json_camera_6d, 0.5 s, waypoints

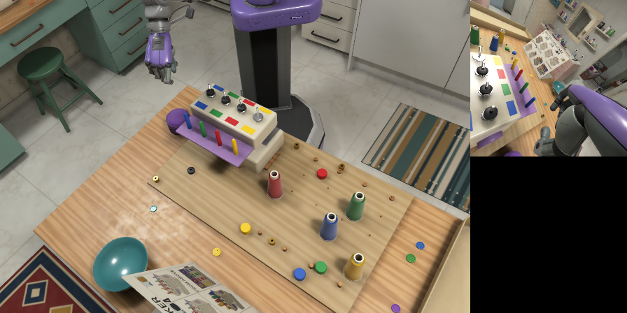R -183 -228 1101, 11 57 81, -7 82 -57, 16, tips 17 23 104, 17 72 105, 6 36 86, -9 32 79, -18 32 70. Base. Camera 1037, -11 -57 -81
{"arm": {"position": [-0.183, -0.228, 1.101], "rotation": [0.991, -0.004, -0.135, -0.074, 0.820, -0.568], "gripper": 0.016, "thumb": [0.017, 0.023, 0.104], "index": [0.017, 0.072, 0.105], "middle": [0.006, 0.036, 0.086], "ring": [-0.009, 0.032, 0.079], "little": [-0.018, 0.032, 0.070]}, "base": [0.000, 0.000, 0.000]}

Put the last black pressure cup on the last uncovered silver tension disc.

{"arm": {"position": [-0.184, -0.070, 1.120], "rotation": [0.871, -0.487, 0.064, 0.437, 0.708, -0.555], "gripper": 0.017, "thumb": [0.017, 0.023, 0.104], "index": [0.017, 0.073, 0.105], "middle": [0.006, 0.036, 0.086], "ring": [-0.009, 0.032, 0.077], "little": [-0.018, 0.032, 0.070]}, "base": [0.000, 0.000, 0.000]}
